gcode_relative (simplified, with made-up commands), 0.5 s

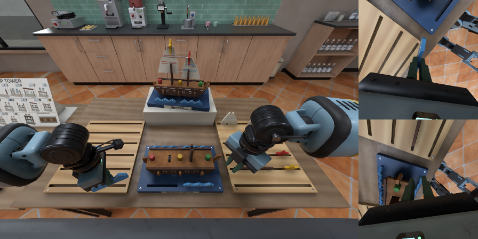R 353 -186 120, -7 13 -99, -85 -53 -1, 19. L 314 241 98, -7 -5 -100, -91 -40 9, 7. Base. Head 0 47. Camera 178 0 545, 68 0 -73, 0 -100 0

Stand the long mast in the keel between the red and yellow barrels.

T1 G91 G1 X17.3 Y-74.2 Z-27.7 A24.9 B14.0 C-24.4 S19.4
T2 G91 G1 X0.0 Y-128.6 Z-23.0 A3.0 B-3.0 C-18.7 S0.0
